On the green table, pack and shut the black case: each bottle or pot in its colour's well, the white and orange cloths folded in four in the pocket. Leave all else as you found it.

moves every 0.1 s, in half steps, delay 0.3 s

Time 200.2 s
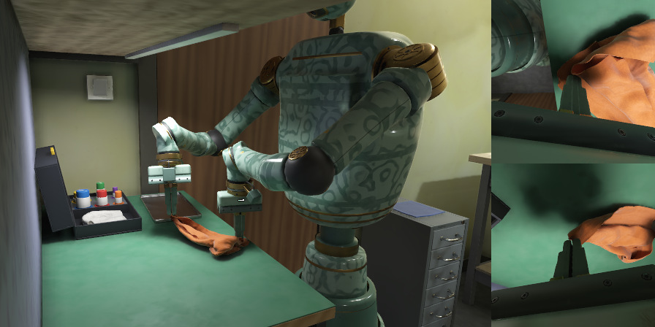C511 R452582495508596475599495513002e475543574 L498596487502600500402502478000e530533423

L502474501
L500488500
L500496500
hold
hold
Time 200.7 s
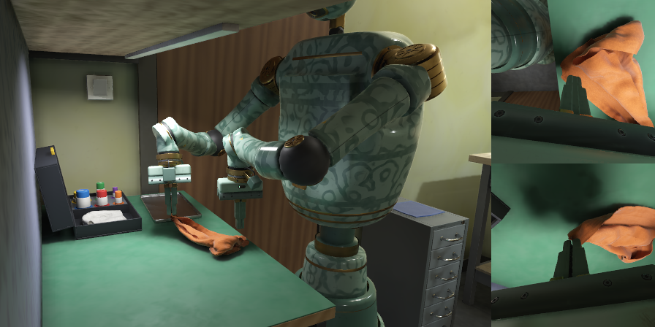C511 R452582495508596475599495513002e475543574 L498587487502600500402502478000e527528421

L506506502501494503514
L509514506500490504530
L509522506498488506500
L509528506497488507500
L507532503
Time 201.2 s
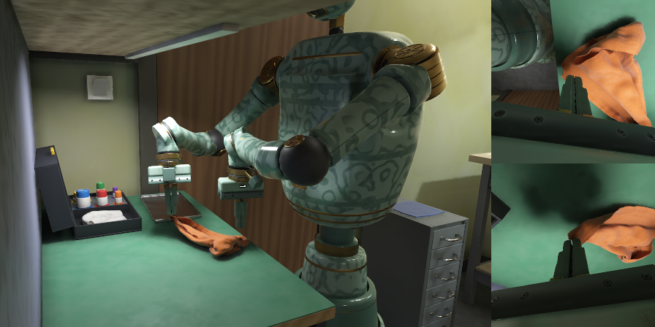C511 R452582495508596475599495513002e475543574 L499588488501600501403501476016e527529421

L504532501
L500528500
L500522500e513518505
hold
hold
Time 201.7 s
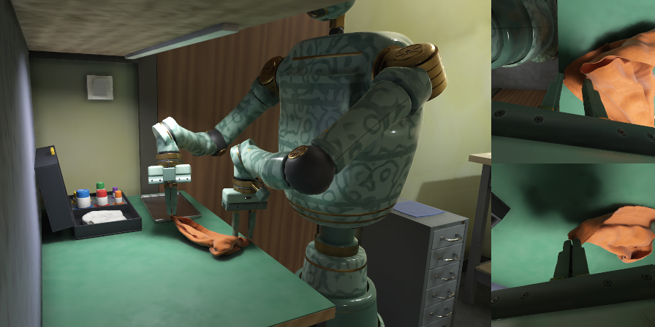C511 R452582495508596475599495513002e475543574 L501596489498600499405497470030e530533423

hold
L498504499499500502490
L494504498499500502490
L491504496500500500490
L487504495500500500490
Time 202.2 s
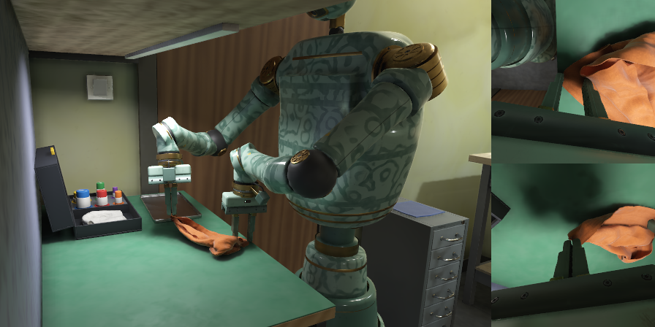C511 R452582495508596475599495513002e475543574 L500597489498600499405497470029e532535423

L487504495499498502495
L489504496
L490502494499500502500
L491502494
L491502496
